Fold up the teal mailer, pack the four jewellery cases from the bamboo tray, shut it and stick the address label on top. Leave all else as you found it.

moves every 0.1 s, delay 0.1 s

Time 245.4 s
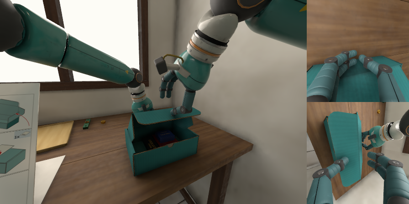C514 R513521328476577559471437572045t500469646i512531647m488531647e598495284 L492558364523594525590470532004t500511646i512490647m488490647e443482287 E496514

R497517507496500498500
R496515510495500498500
R495514511494500498500t500499500
R494513513493500497500
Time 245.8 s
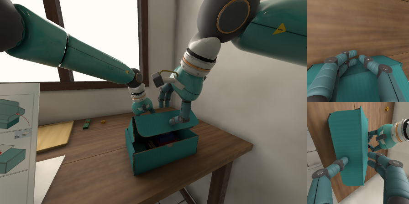C514 R512528330478582553469443576047t500467645i512531647m488531647e595497285 L492558364523594525590470532004t500511646i512490647m488490647e443482287 E496514

R494512514493500497500
R495512512493500497500t500502500
R496512510493500497500
R497513506494500497500t500502500
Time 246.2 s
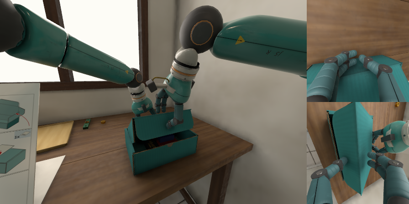C514 R510533335482589543467454582048t500466645i512531647m488531647e589497288 L492558364523594525590470532004t500511646i512490647m488490647e443483287 E496514

R499514503496500498500t500503500 Lm500499500
R500514500498500499500
R501514497
R502514495501500501500i500497500m500497500
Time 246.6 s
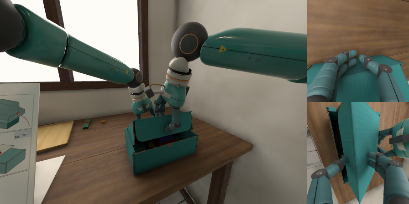C514 R510539335485592536465461585048t500466645i512531646m488532647e586498289 L492558364523594524590470532004t500511646i512490647m488490646e443483287 E496514

R504513492502500501500t500504499m500496499
R506508487t500502500i500499500m500498500
R507503483t500500499i500501500m500501500e511507493
R506503485499500500500t500498500i500501500m500501500
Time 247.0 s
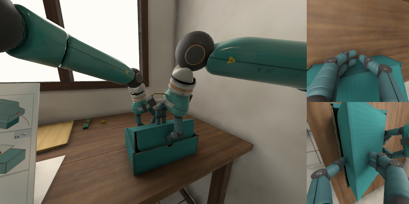C514 R511543332485591538466459585052t500465646i512533647m488533647e590501286 L493558364523594524590470532004t500511646i512490647m488490647e443483287 E496514

R505506489497500499500t500499500i500499500m500499500 L500500501m500501500
R504508491495500498500t500498500i500500499m500500499
R504510492494500497500t500495500i500503500m500503500
R503509494494500497500t500489500i500511499m500511499
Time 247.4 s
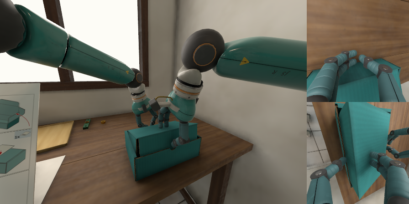C514 R513545327486593535465462586056t500464645i512536647m488537647e592502285 L492558364523594525590470532004t500511646i512490647m488490647e443483287 E496514

R502509495495500498500i500512500m500511500
R502509497495500498500i500510500m500509500
R501510498495500498500i500506500m500505500
R501509499496500498500
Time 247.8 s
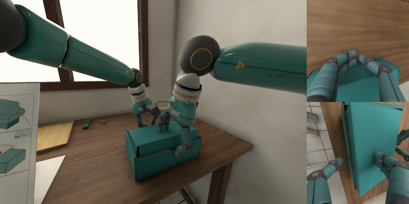C514 R514549325488595528464469588078t500454646i512548646m488549646e591503285 L492558364523594525590470532004t500511646i512490647m488490646e443483287 E496514

R500508499497500499500i500501500m500499500
R500506500498500499500i500499500
Ri500498500m500497500
Ri500496500m500496500
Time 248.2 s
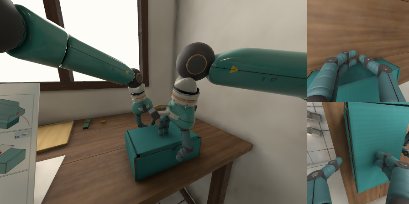C514 R514551324490596525464473589081t500453645i512550646m488551646e589504285 L492558364523594525590470532004t500511646i512490647m488490646e443483287 E496514

Ri500496500
Ri500495500m500495501
R500502499m500495501
R500504499i500495501m500494501
Ri500495501m500494501
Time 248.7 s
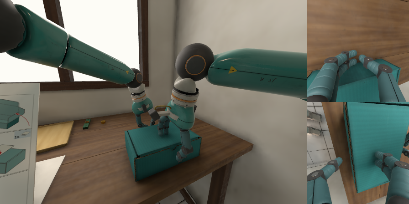C514 R514552324490596525464473589079t500453645i512548646m488549646e589504285 L492558364523594525590470532004t500511646i512490647m488490646e443483287 E496514

R501504499m500494501
R501504499m500494500
R501504499i500496500m500494500
R500503500m500494500
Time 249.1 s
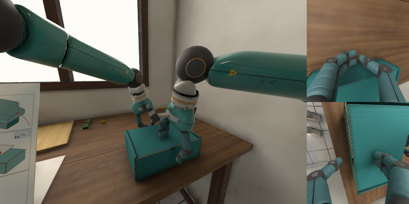C514 R514553324490596525464473589077t500453646i512546647m488547647e589504285 L492558364523594525590470532004t500511646i512490647m488490646e443483287 E496514

R501504500m500495500
R501504499i500498500 L500500500
R501504499
hold
Ri500499500
R501502499t500504500i500495500m500493500 L499498500
R499495498t500511500i500488500m500487500 L492487499500502500500
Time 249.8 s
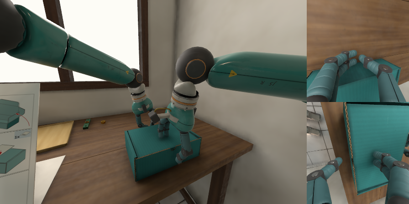C514 R514553324490596525464473589076t500453645i512545647m488546647e589504285 L492558364523594525590470532004t500511646i512490647m488490646e443483287 E496514

R498486498500501500500t500511500m500488500 L485475497500504501500
R495476499503501500500t500512500i500488500m500488500 L477464493499507502500
R493471499504502500500t500512500i500488500m500488500 L473460488499510503500
R492470500505503500500t500512500i500488500m500488500 L470459484500512503500e464466494
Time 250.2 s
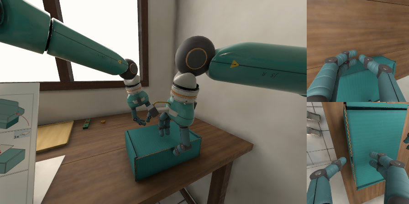C514 R513547324490596527464471589053t500464646i512534647m488534647e589502286 L487548362523595523592471526004t500511646i512490647m488490646e434475288 E496514

R490470502506503500500t500506500i500496500m500496500 L469461481499514504500e465467491
R489470504507503500500t500505499i500496499m500496499 L469461480499516505500
R488472505507504500500t500503500i500496500m500497500 L470465478499517505500
R486470508509504500500t500504499i500497499m500497499 L472466478500518505500
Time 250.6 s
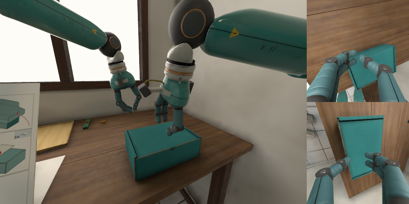C514 R509534325491593536468463588033t500475645i512524647m488525647e585496290 L473531354521596518597477507004t500511646i512490647m488490646e419461284 E496514

R485472509510504500500t500509497i500493498m500493498 L474471479499518505500
R485474510510505500500t500501500i500499500m500499500 L476474480499518505500
R485475511511506500500t500505499i500496500m500496500 L478476481499518505500
R484475511511505500500t500498502i500501502m500500502e481476507 L480478482499518505500
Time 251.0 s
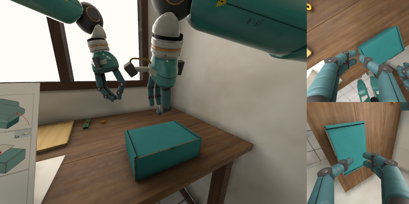C514 R502521329494587549474451583021t500481644i512519645m488520645e577489293 L462517345518597513597484480004t500511646i512490647m488490646e407453277 E496514

R483475511511505500500t500502500i500498500m500498500e481474506 L480479483499518505500
R483474511511505500500t500497501i500501500m500501500e481471505 L481478484500518505500
R483475510511505500500i500501500m500501500e480473504 L481480484500518506500
R484475510511505500500e480475502 L480480485499518506500
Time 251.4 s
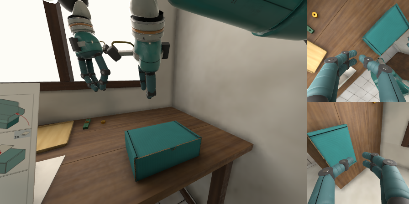C514 R495509334499577563481438576021t500481645i512518646m488519646e569478296 L453507337514599508589491455004t500511646i512490647m488490646e401448272 E496514

R484475510510505500500e480472500 L479479485499518505500
R484474511510505500500e480474499 L478478484499518505500
R483474510509504500500e479474498 L475478483500518505500
R484474510508504500500e480473497 L470476481500518505500
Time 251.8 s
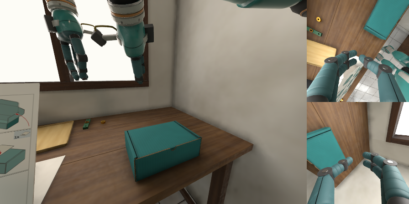C514 R488498339504566575486426566024t500479645i512520646m488520646e560466296 L444498330507600505574498432004t500511646i512490647m488490646e396443267 E496514

R484473510508504501500e480477496 L466474478500517505500
R484475509507503500500e481485496 L463475476499515504500
R485476509506502500500 L462478476499512504500
R487479509505502500500 L465482479499509503500
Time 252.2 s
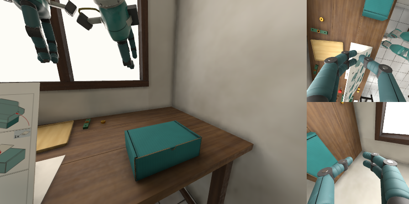C514 R481486343508557581490419558024t500479645i512520646m488520646e550457295 L429487320501600504554503416004t500511646i512490647m488490646e387439257 E496514

R490483508504501500500 L472486483500506502500
R494491504 L485493490
L495498497
L500500500
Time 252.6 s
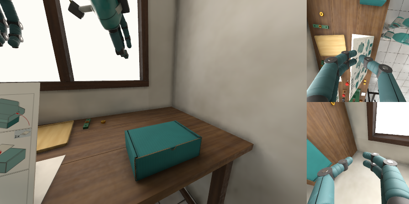C514 R477478346510553584491416554024t500479645i512520646m488520646e545453293 L417481313499600504546504411004t500511646i512490647m488490646e381439248 E496514

hold
hold
hold
hold
R500500499
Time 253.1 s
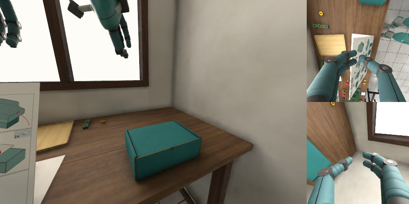C514 R477478346509553584491416554024t500479645i512520646m488520646e545453293 L417481313498600504546504411004t500511646i512490647m488490646e381439248 E496514

hold
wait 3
B499502501
B499505502
R499500500 B498509503
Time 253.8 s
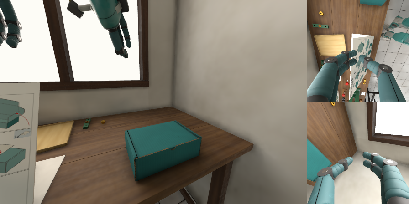C514 R477478346509553584491416554024t500479645i512520646m488520646e545453293 L417481313498600504546504411004t500511646i512490647m488490646e381439248 E496514

B497511504
B497513505
B496516507
B495519508
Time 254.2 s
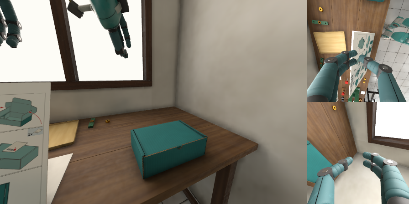C514 R477478346509553584491416554024t500479645i512520646m488520646e545453293 L417481313498600504546504411004t500511646i512490647m488490646e381439248 E496514

B495521508
B495523509
B494525510
B493527511
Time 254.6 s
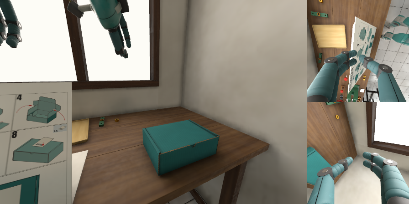C514 R477478346509553584491416554024t500479645i512520646m488520646e545453293 L417481313498600504546504411004t500511646i512490647m488490646e381439248 E496514

B492529511
B492531512
B492532513
B491534514
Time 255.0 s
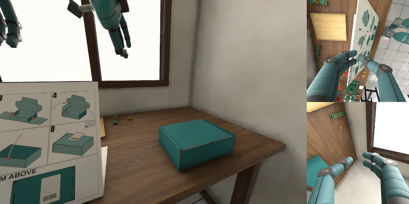C514 R477478346509553584491416554024t500479645i512520646m488520646e545453293 L417481313498600504546504411004t500511646i512490647m488490646e381439248 E496514

B491535514
B491536514
B491537515
B490539516
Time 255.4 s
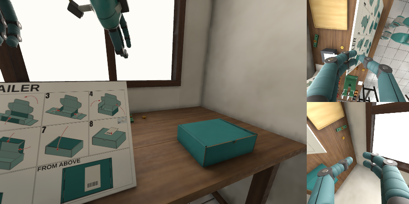C514 R477478346509553584491416554024t500479645i512520646m488520646e545453293 L417481313498600504546504411004t500511646i512490647m488490646e381439248 E496514

B490539516
B490539515
B490540515
B490540516
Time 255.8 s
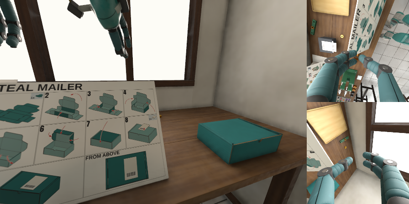C514 R477478346509553584491416554024t500479645i512520646m488520646e545453293 L417481313498600504546504411004t500511646i512490647m488490646e381439248 E496514

B489539516
B489539516
B490539515
B491538515
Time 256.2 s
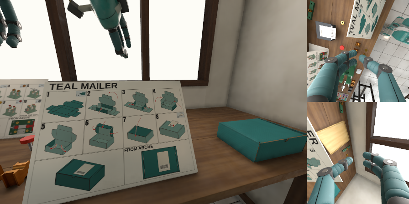C514 R477478346509553584491416554024t500479645i512520646m488520646e545453293 L417481313498600504546504411004t500511646i512490647m488490646e381439248 E496514

B491537515
B491536515
B491534514
B491533513
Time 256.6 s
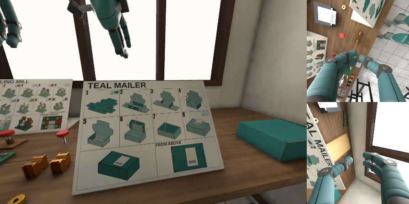C514 R477478346509553584491416554024t500479645i512520646m488520646e545453293 L417481313498600504546504411004t500511646i512490647m488490646e381439248 E496514

B492532512
B493530512
B493528512
B493526511
